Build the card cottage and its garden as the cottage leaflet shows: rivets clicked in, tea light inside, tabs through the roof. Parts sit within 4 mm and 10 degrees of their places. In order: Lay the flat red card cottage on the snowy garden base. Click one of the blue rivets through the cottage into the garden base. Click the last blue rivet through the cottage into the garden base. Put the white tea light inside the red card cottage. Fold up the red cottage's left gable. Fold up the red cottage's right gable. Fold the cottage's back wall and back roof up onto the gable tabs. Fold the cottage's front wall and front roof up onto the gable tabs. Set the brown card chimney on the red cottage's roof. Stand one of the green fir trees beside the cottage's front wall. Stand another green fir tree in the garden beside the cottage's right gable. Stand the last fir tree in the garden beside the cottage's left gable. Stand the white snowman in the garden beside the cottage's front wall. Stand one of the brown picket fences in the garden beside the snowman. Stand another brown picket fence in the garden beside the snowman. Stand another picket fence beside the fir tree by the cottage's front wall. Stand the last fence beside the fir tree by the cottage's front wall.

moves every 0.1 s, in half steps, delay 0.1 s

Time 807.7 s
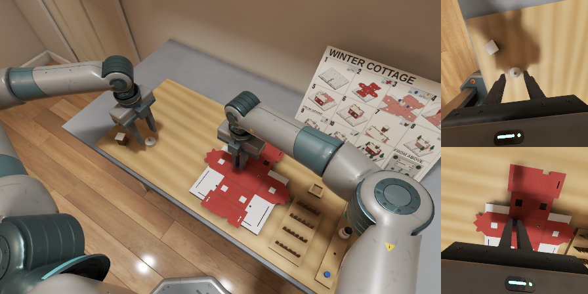C557 R512683350500600501584500446012e567603285 L436677374500600501555499583050e355604348

R499492496
R499490496
hold
hold
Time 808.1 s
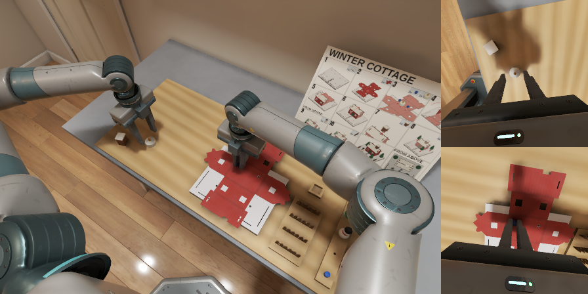C557 R512683350500600500584500446012e567602285 L436677375500600500555500583050e355604348

hold
hold
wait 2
R501498498
R501500498
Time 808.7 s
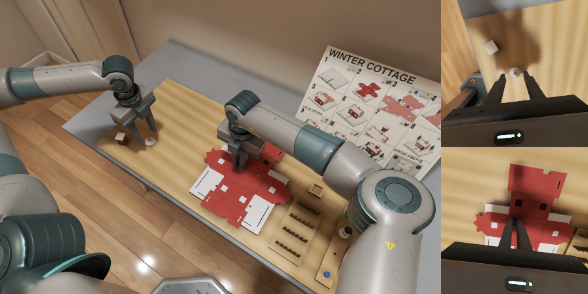C557 R512683350500600500584500446012e567602285 L436677375500600500555500583050e355604348

hold
R501500496500500500512
hold
hold
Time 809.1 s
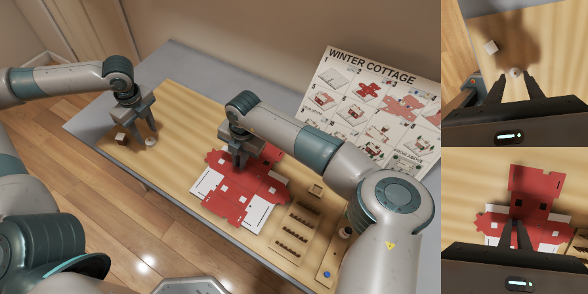C557 R512683350500600500584500446024e567603285 L436677375500600500555500583050e355604348

R500498498
hold
hold
hold
R501474496
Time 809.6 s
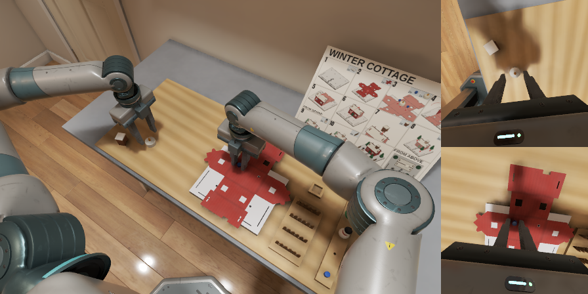C557 R512683350500600500584500446024e567603285 L436677375500600500555500583050e355604348

R504450491
R518430471
R533426449
R555444417
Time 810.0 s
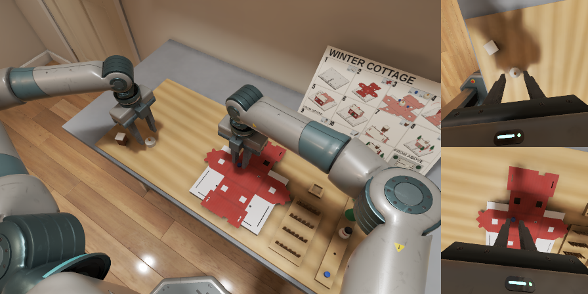C557 R514675347500600500584500446024e571597283 L436677375500600500555500583050e355604348

R570468395
R581490381
R586500373
R587504371
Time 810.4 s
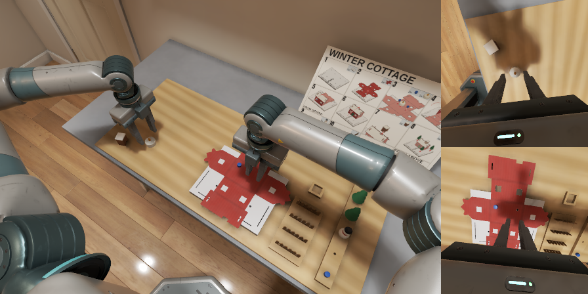C557 R526671330500600501584501446024e587594271 L436677375500600500555500583050e355604348

R587506371e597494404
R587508371498500499500
R587508371498500499504
R587510369
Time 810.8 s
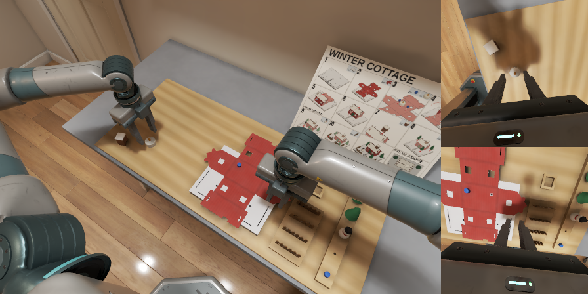C557 R539672311500600501584500446027e603593255 L436677375500600500555500583050e355604347

R587508369
R587508369
R587508371e569504363
R585512371e563508356
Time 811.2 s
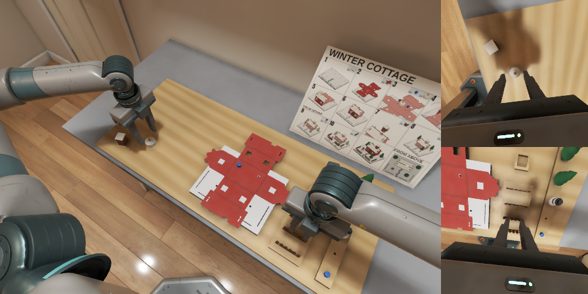C557 R553674291500600501584500446028e615594234 L436677375500600500555500583050e355604347

R582518376e553510356
R567528398
R547536428
R527530457
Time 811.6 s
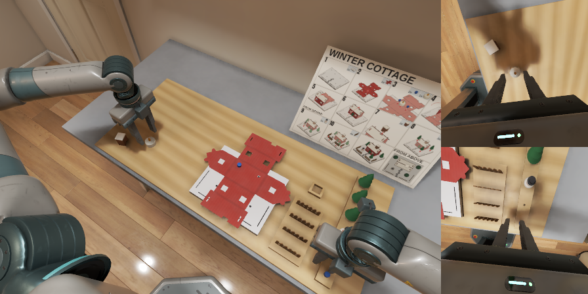C557 R564677274500600501584500446028e622596214 L436677374500600500555499583050e355604347

hold
hold
hold
hold
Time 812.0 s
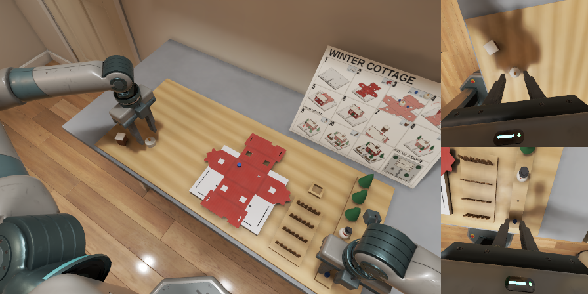C557 R566680271500600500584500446028e623598211 L436677375500600500555500583050e355604347

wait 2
R501508498
R503518497
R503524497
R501524496
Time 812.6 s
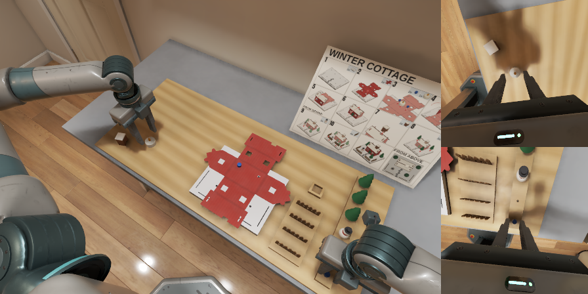C557 R566682271500600500584500446028e623599211 L436677375500600500555500583050e355604347

R500518498
hold
R500502498
hold
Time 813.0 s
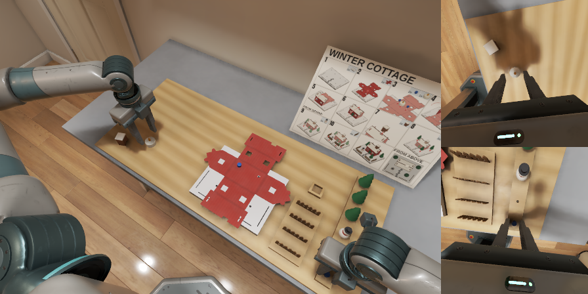C557 R566684272500600500584500446028e623601211 L436677375500600500555500583050e355604347

R499498496500498500472
hold
hold
hold
hold
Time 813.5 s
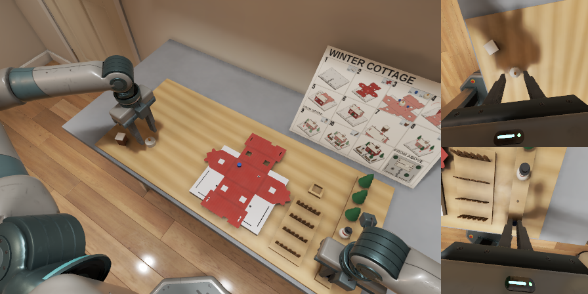C557 R566684271500600500584499446012e623601211 L436677375500600500555500583050e355604347

hold
R501476498
R498452500
R491424514e493450514
R481412531e487440534
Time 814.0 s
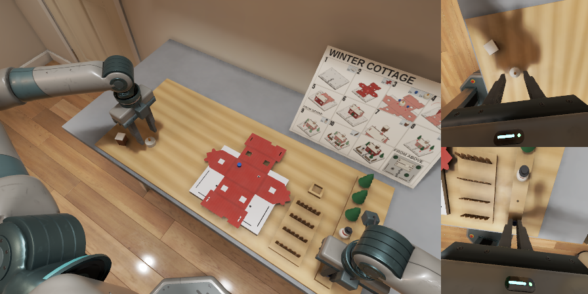C557 R566679272500600500584500446012e623597211 L436677375500600500555500583050e355604347

R463430562e476450573
R447456590e465468607
R434486612e451488635
R428502623e446502638
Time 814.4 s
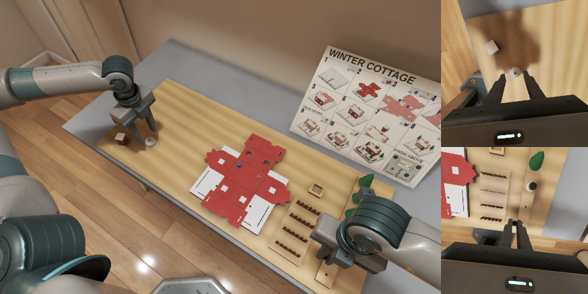C557 R559670284501600499584499446012e618591226 L436677375500600501555499583050e355604347

R425510626e439510635
R425512626e433512628
R425514628e425516626
R425514628e419514619
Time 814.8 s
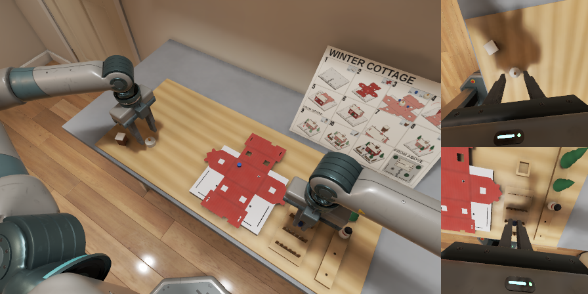C557 R547672305500600499584499446012e608592247 L436677375500600501555500583050e355604348

R423514629
R423514629
R425516628
R428518623
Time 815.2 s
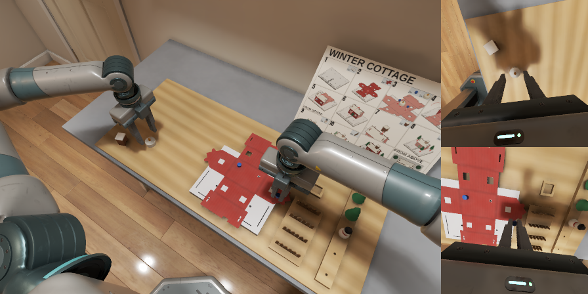C557 R536674325500600498584499446012e593595265 L436677375500600501555500583050e355605347

R441524602
R456528574
R475524543
hold
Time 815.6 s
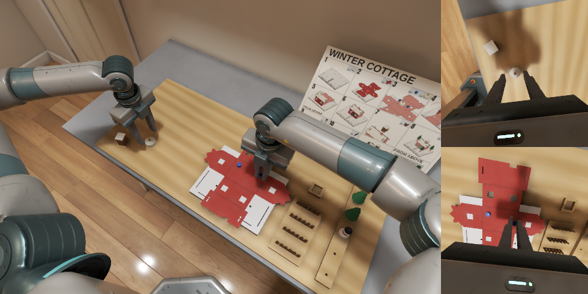C557 R528678339501600499584499446012e582599276 L436677375500600500555500583050e355605348

hold
hold
hold
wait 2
R501504498500502502500
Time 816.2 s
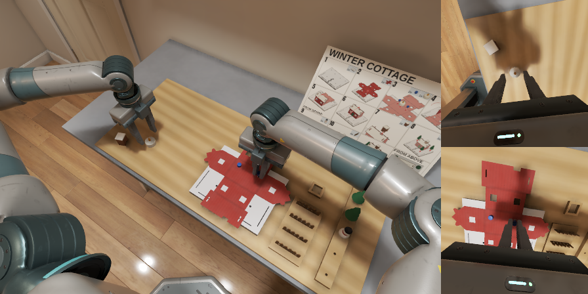C557 R527679341501600500584499446012e581599276 L436677375500600500555500583050e355605347

R504508499
R504512499
R504512499
R501512498
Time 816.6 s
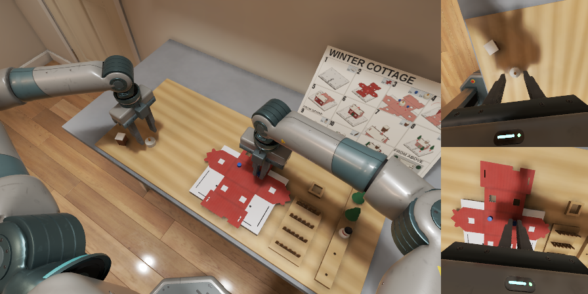C557 R528681341500600500584500446012e582601276 L436677375500600500555500583050e355605347

R501510498
hold
hold
R500502498
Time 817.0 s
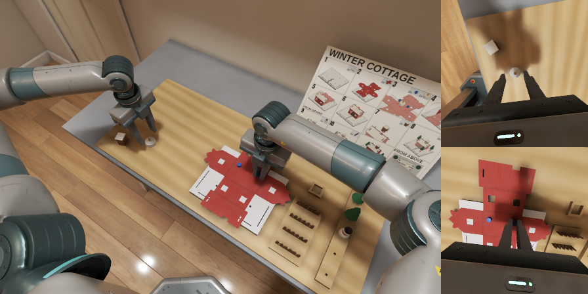C557 R528682341500600500584500446012e582602276 L436677375500600500555499583050e355605347

hold
hold
R501506498
R501512498502500500500
R501514498
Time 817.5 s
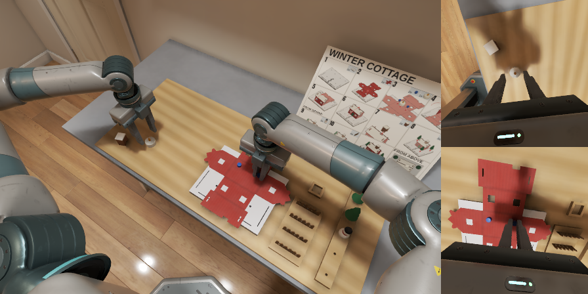C557 R528683341500600500584500446012e582602276 L436677375500600500555500583050e355605348

R501518498
hold
hold
R501510498
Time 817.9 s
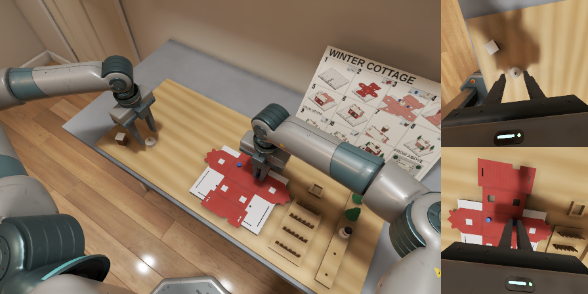C557 R528684341500600500584500446012e582602276 L436677374500600501555499583050e355604348

R501502498
R501498498 L501498498
R501494498
R501492498
hold
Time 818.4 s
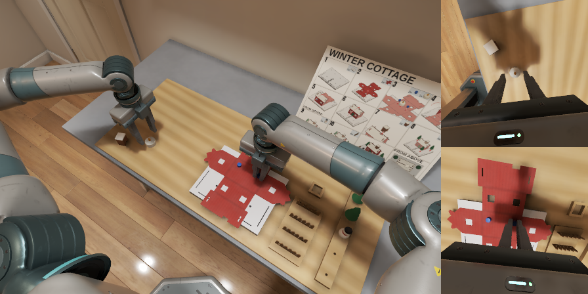C557 R528684341500600500584500446012e582602276 L436677375500600500555500583050e355605348

hold
R500494498
hold
hold
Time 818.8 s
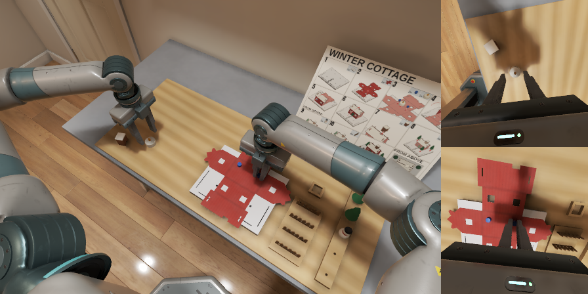C557 R528683341500600500584500446012e582602276 L436677374500600500555500583050e355605347

hold
R500498498
R500500498
hold
R500498498500500500512
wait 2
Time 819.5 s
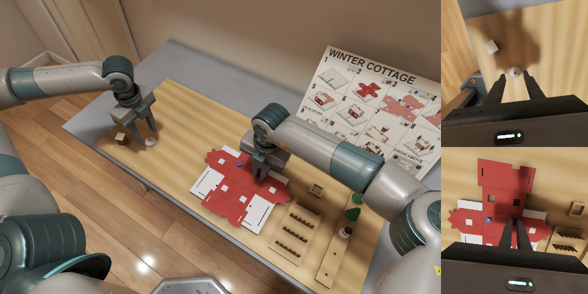C557 R528683341500600500584500446024e582602276 L436677374500600500555500583050e355605347

hold
R501500496
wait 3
R501480496 L500514500500498500500
R504464493 L502530500
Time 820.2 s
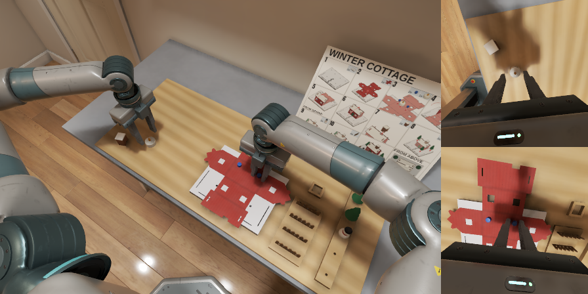C557 R528683341500600500584500446024e582602276 L436677375500600500555500583050e355605348

R521452477 L502540500
R541452458 L502540500
R563450434 L502534500
R581448416e582460421 L501526498
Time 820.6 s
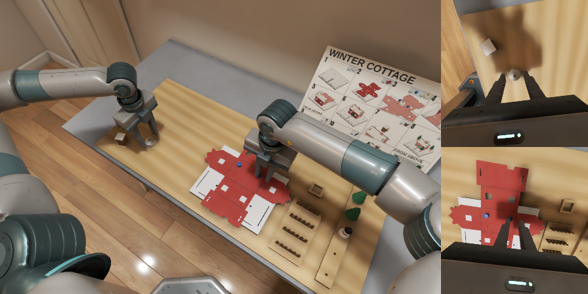C557 R533676336500600500584500446024e588597271 L436684375500600500554500584050e356605348

R591444405 L500516498
R596444400500500500540 L500508498500500500494
R596444400498500500540
R596444400498500500540 L500500498500500500494
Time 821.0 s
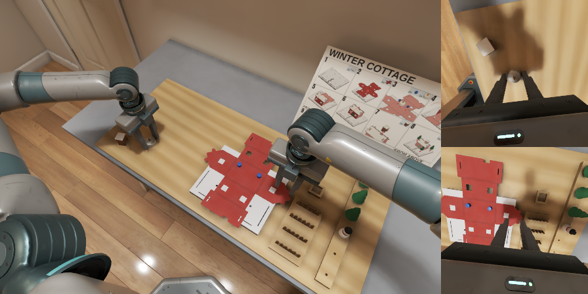C557 R547667321500600501584501446063e602591255 L436686375500600500554500584044e356605349

R596444400498500500540
R590446403498502500540 L500496498500500500494
R577462416498500499531e548478407
R559484437 L499496496500498500494
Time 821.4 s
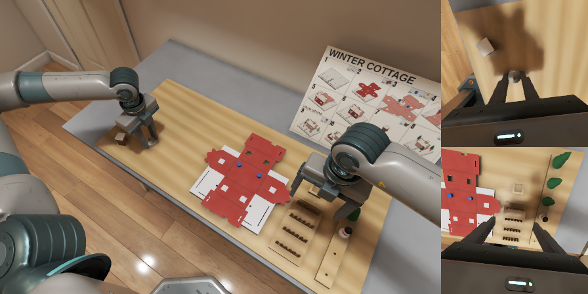C557 R561659306500600501584501445128e612587238 L436686375500600500554500584034e356605349

R536526461 L500498498
R520562479
R508580490
R503576495
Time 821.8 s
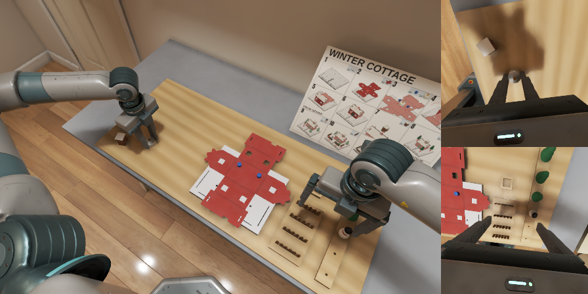C557 R566666302500600500584500446128e615590233 L436686375500600500554500584033e356605349

R501552496
hold
hold
hold
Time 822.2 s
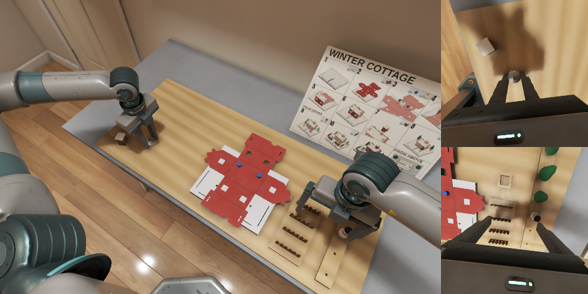C557 R566673301500600500584500446128e616595233 L436686375500600500554500584033e356605349

hold
L503476497
L509456494500502500500
L529446485500504500500
L554450475500508500500
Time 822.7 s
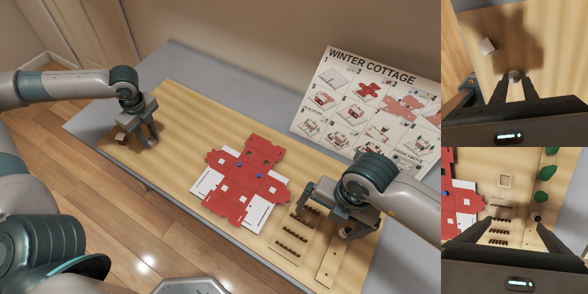C557 R566673301500600500584500446128e616595233 L437682375500600500554500584033e356604349

L586464464500512500500
L611476456500514500500
L628486448500516500500
L633492445500518500500e631446576
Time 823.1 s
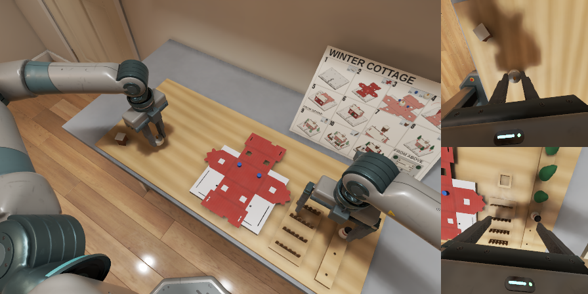C557 R566673301500600500584500446128e616595233 L450677370500600500559500581033e369597358

L635494444500518498500e641446570
L635494444500518498500
L635492444500516498500
L635492444500516498500
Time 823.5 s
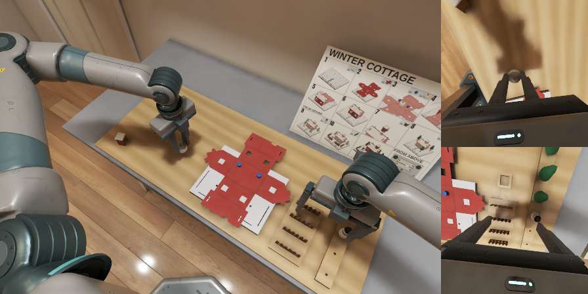C557 R566673301500600500584500446128e616595233 L471676361499600500567500575033e392589369

L635494444500518498500e660470537
L635494444500518498500e658470527
L637494444500518498500
L635492444500518498500
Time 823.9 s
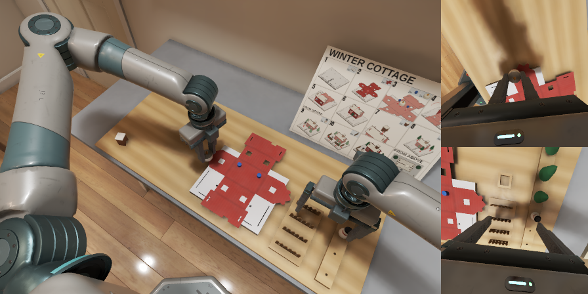C557 R566673301500600500584500446128e616595233 L492676353499600500573500568033e416584374

L631496445500516498500
L622500449500516498500
L593516460
L562526473500508498500
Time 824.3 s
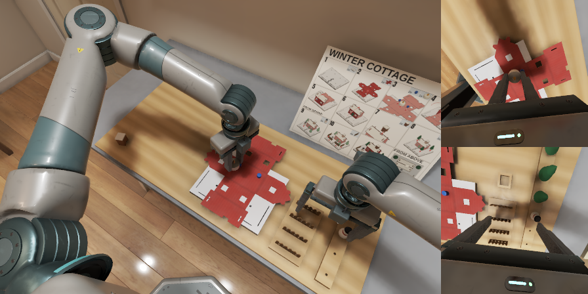C557 R566673301500600500584500446128e616595233 L512676345500600500579500561033e439583374

L531526485
L513516493
hold
hold
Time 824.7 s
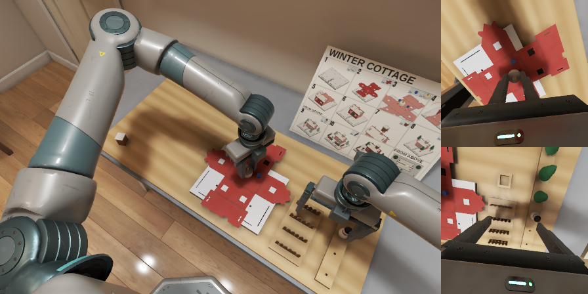C557 R566673301500600500584500446128e616595233 L518679342500600500581500559033e443586373

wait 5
L498498499
hold
hold
L495502497
L495504495502500500500
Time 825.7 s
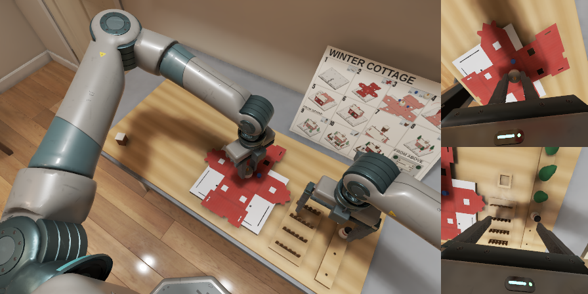C557 R566673301500600500584500446128e616595233 L518679342500600500581500559033e443586374

L494506493
L497506495
L497508497e512500497
L500510498e508502500
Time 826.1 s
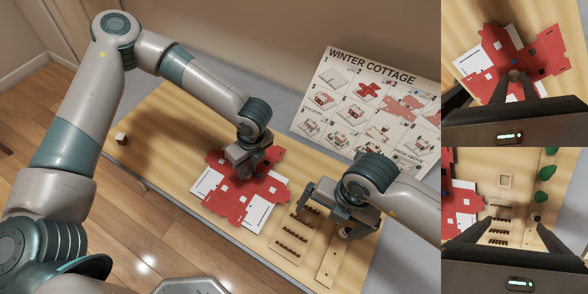C557 R566673301500600500584500446128e616595233 L517681342500600500581500559033e443586374

L500508500
L500506498
L500504498
L500502498500500500510
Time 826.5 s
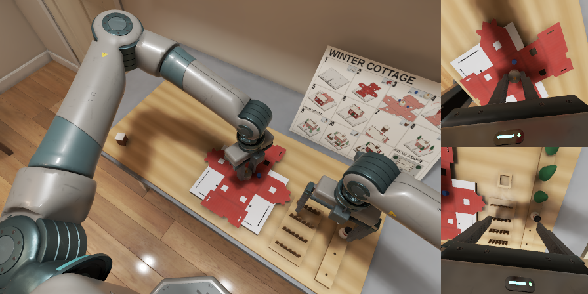C557 R566673301500600500584500446128e616594233 L517682342500600500581500559033e444586374

L500500498500500500508
L500498498
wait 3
L500478498
L496458499
